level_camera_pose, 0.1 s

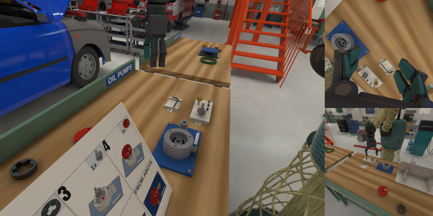R -15 199 622, 0 100 0, -29 0 96, 86. Base. Camera 477, 4 55 84, 100 -8 0
R496550406500600500471500596086 B500500500

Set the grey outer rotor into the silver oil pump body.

R484556396500600500470500596086
